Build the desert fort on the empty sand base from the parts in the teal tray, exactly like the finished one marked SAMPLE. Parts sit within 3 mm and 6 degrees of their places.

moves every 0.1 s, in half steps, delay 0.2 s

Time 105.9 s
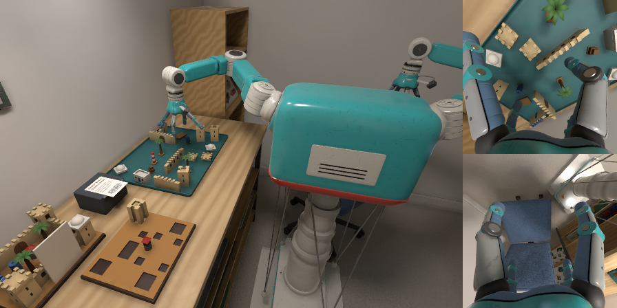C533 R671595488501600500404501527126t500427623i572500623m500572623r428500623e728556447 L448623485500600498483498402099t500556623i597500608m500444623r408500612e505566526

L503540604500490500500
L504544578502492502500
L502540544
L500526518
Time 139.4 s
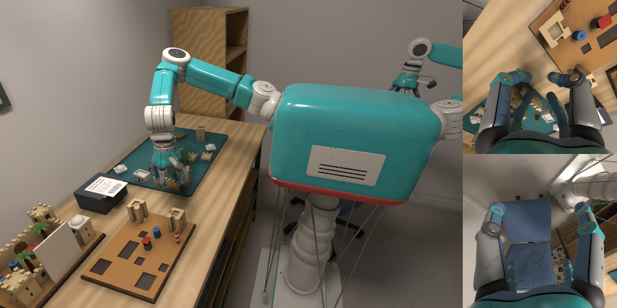C533 R671595488501600500404501527126t500427623i572500623m500572623r428500623e728556447 L455625400501600499485499401036t500525622i525500622m500475622r476500622e455555472

L465484617502478500500t500493498i491500497m500509497r509500497e561494595
L465488619500478500500t500501501i501500501m500499501r499500501e566500590
L465490619500478500500e567502578
L465492619502478500500e565504566
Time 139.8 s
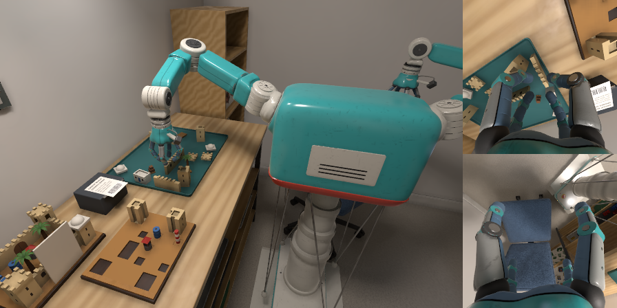C533 R671595488501600500404501527126t500427623i572500623m500572623r428500623e728556447 L447621426501600499501499400030t500522622i522500621m500479621r479500621e467551494

L465494617502476500500
L465494617500476500500
L465496617500478502500m500499500
L465500617500478502500
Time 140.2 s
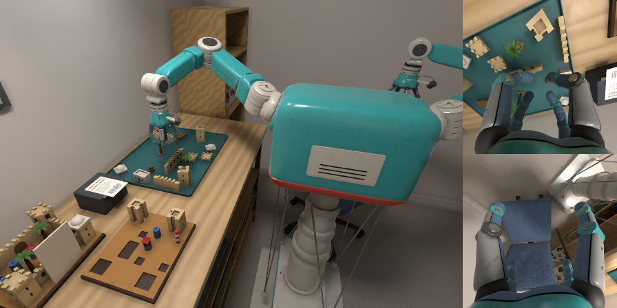C533 R671595488501600500404501527126t500427623i572500623m500572623r428500623e728556447 L439619451501600499517499402036t500525623i524500623m500476623r476500623e481553510

L465502617502478500500
L465504617502478500500
L463506618500476502500
L465508617500476502500
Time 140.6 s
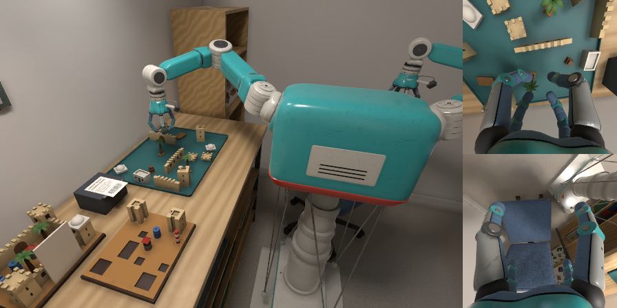C533 R671595488501600500404501527126t500427623i572500623m500572623r428500623e728556447 L431620477500600498533498406037t500525623i524500623m500475623r475500623e491556518

L465510617502478500500
L465512617502478500500
L465518616502478502500
L465524616500478502500
